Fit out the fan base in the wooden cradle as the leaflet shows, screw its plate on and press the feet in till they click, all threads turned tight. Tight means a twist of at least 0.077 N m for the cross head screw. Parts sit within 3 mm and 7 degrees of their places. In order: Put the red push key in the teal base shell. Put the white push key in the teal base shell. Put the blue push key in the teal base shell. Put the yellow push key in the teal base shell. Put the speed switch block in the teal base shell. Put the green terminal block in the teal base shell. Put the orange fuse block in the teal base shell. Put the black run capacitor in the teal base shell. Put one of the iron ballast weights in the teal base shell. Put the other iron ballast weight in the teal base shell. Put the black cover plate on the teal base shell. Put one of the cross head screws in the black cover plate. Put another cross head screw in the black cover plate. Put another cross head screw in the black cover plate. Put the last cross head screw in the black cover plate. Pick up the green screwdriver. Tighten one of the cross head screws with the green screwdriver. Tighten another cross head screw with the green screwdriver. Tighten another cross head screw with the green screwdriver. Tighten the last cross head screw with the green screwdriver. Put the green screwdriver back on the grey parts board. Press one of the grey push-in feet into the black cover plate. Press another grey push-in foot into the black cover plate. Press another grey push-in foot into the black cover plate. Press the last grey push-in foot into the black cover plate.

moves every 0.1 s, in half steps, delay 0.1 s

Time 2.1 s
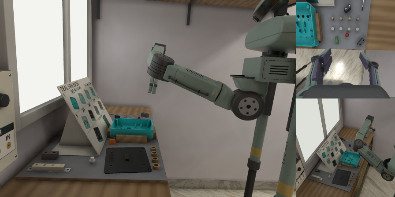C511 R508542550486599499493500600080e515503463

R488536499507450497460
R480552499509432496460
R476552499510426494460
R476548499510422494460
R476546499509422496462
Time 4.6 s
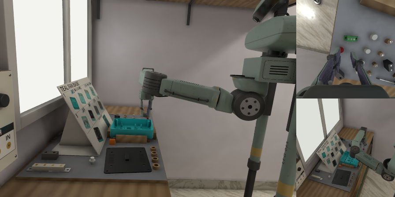C511 R503578547499600501405500470029e509520456

hold
R500500500
hold
R500502498
R505510497
R510520494
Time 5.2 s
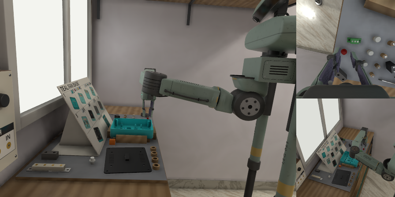C511 R504579546500600500405500470029e509521456

R509524496
R504520499
R502512500
hold
hold
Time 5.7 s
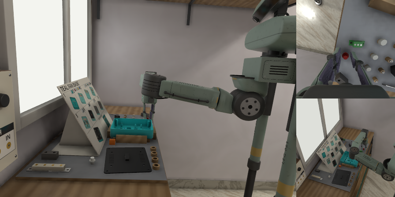C511 R505583546500600500405500470029e508522455

R500500500498500500478
hold
R500500500500500500500
hold
hold
hold
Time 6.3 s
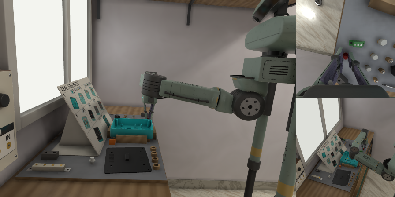C511 R505583546500600500405500470012e508522456

hold
hold
hold
hold
R499464496500488500500
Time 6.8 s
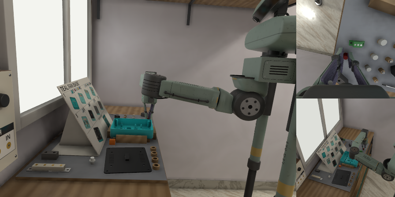C511 R505583546500600500405500470012e508522456

R494428488500474500500
R484422463500458500500
R471440436500448500500
R456464412500436498500
R450480396500430498500
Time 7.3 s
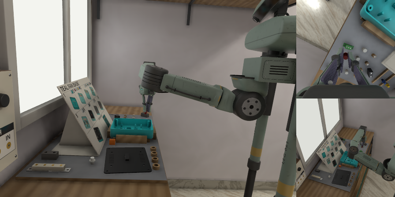C511 R499567533500600500425500434012e508513443

R447488390500426500500
R448488388498422500500e510488404
R448486388498420498500e514488409
R447484392498422500500e519486414
R447482392498424500500
